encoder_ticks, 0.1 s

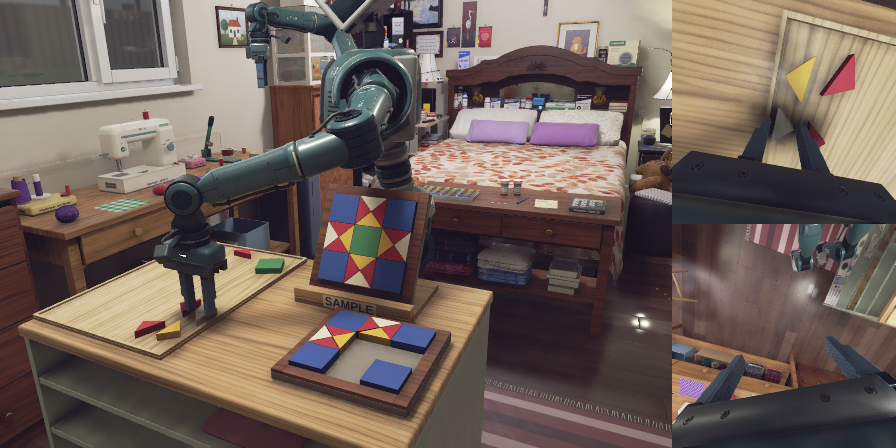R joints -8 122 32 111 -52 97 -145, 343 -330 380, 0 0 -100, 0 100 0, 110. L joints 45 78 -59 80 -96 75 59, 404 544 34, 0 0 -100, 85 -53 0, 37. Torso joints 458. Base. Camera 181 1415 461, -3 -95 -31, -100 4 -3
1956,3433,2413,3315,1451,3148,399,110,2558,2934,1372,2962,952,2901,2718,37,458,0,0,2048

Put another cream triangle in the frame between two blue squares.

1957,3433,2413,3315,1451,3148,399,110,2554,2931,1370,2960,951,2894,2718,22,458,0,0,2048
